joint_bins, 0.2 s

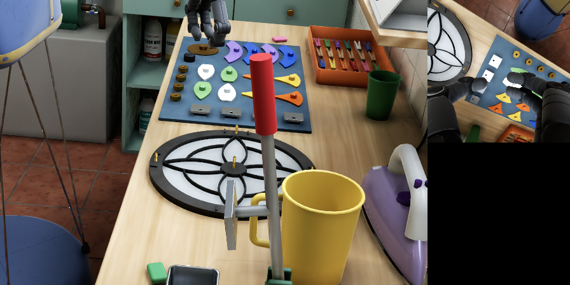R joints 130 33 -121 125 -66 22 55, 616 -143 1011, 0 0 -100, -54 84 0, 34, tips 0 -33 159, 15 24 160, -15 24 160. Torso joints 613. Base. Camera 869 -1579 1522, -14 88 -46, 98 19 7

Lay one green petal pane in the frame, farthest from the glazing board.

125 124 130 128 130 126 121 44 128 130 128 128 127 128 128 127 128 128 128 128 128
